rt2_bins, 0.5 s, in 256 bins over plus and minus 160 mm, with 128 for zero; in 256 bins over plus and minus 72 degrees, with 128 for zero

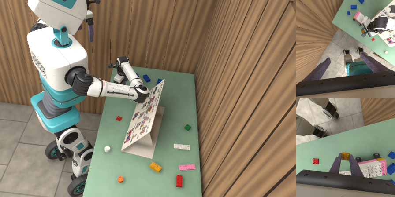R 402 -75 820, 0 -1 -100, 91 42 0, 31. L 272 137 1195, 0 0 -100, 0 -100 0, 128. Base. Camera -368 -1122 2182, 48 48 -74, 79 -61 11

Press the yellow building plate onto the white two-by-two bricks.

0 186 124 171 128 128 64 255 128 128 128 128 128 128 0 128 128 128
